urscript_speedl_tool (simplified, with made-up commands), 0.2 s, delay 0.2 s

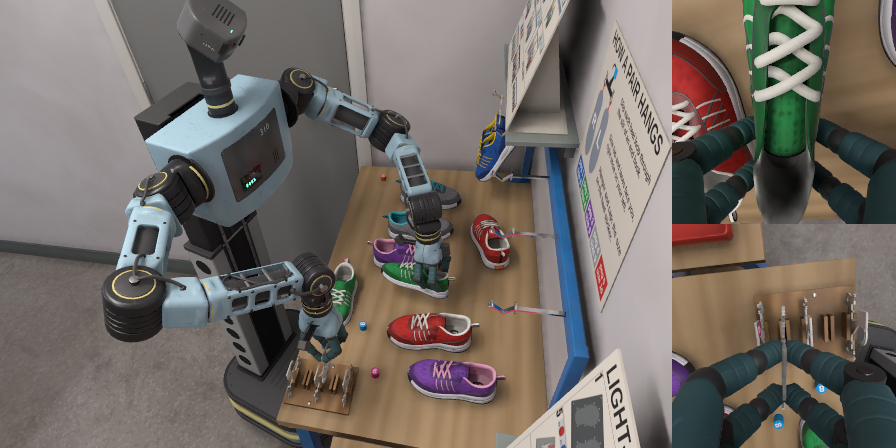R -124 885 571, -2 100 -9, -95 1 33, 0, tips 19 -6 130, 19 6 130, -19 6 131, -19 -6 130. L 139 956 799, 9 98 -17, 51 10 85, 30, tips 18 24 129, 19 -22 129, -19 -23 129, -19 22 129. Base. Camera 1835, -8 67 73, 99 12 0

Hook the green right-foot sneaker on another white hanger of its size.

right: speedl(in_tool([-0.025, 0.021, -0.083, -0.02, -0.01, 0.61]), a=5)
right: rq_move(254)
right: set_thumb([0.000, 0.000, 0.000])
right: set_index([0.000, 0.000, 0.000])
right: set_middle([0.000, 0.000, 0.000])
right: set_ring([0.000, 0.000, 0.000])
left: speedl(in_tool([-0.043, -0.101, -0.094, 0.60, -0.13, 1.07]), a=5)
left: rq_move(220)
left: set_thumb([0.000, 0.000, 0.000])
left: set_index([0.000, 0.000, 0.000])
left: set_middle([0.000, 0.000, 0.000])
left: set_ring([0.000, 0.000, 0.000])
set_base([0.000, 0.000, 0.00])
